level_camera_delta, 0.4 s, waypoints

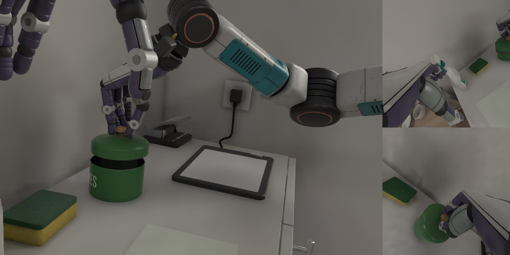R -106 160 591, 0 100 0, -96 0 29, 13, tips 16 31 122, 21 60 122, 3 57 124, -12 53 120, -27 55 107. L -90 34 281, 0 100 0, 96 0 -29, 93, tips 15 10 122, 21 -103 119, 4 -105 123, -13 -106 119, -28 -102 98. Camera 280, 3 24 97, 99 -11 0

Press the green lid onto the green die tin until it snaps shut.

R497509502500500500488t500515495i500492498m501494498l500500501 L500500500
